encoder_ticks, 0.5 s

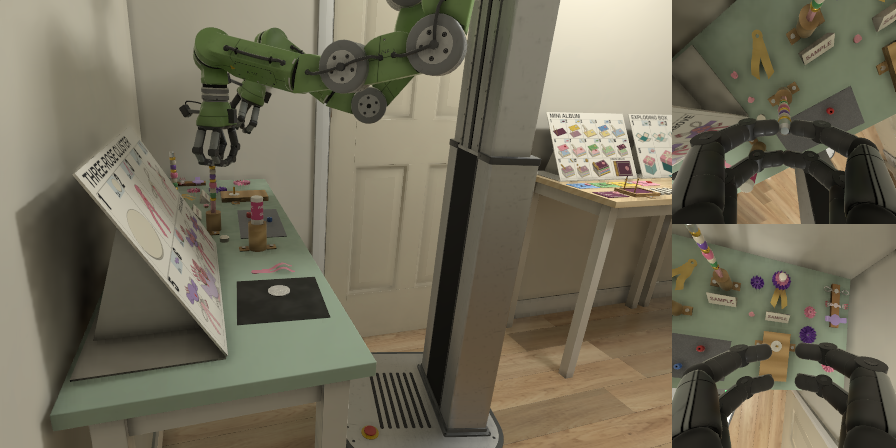R joints 8 -11 38 98 42 -123 102, 531 -261 215, 42 -6 -91, 34 -91 22, 22, tips 18 -19 131, 18 19 131, -18 19 131, -18 -19 130. L joints -23 5 59 37 136 125 -132, 534 8 161, 0 0 -100, -36 -93 0, 9, tips 18 12 130, 18 -12 130, -18 -6 130, -18 6 130. Torso joints 794. Base. Camera 336 1015 378, -8 -94 -33, -100 7 4
2136,1921,2481,3158,2531,644,3210,22,18,-19,131,18,19,131,-18,19,131,-18,-19,130,1791,2108,2716,2466,3598,3472,541,9,18,12,130,18,-12,130,-18,-6,130,-18,6,130,794,0,0,2048

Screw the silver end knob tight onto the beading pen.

2136,1921,2481,3158,2531,644,3210,22,18,-19,131,18,19,131,-18,19,131,-18,-18,130,1804,2109,2758,2399,3619,3434,134,0,18,6,127,18,-2,125,-18,3,124,-18,-3,124,794,0,0,2048
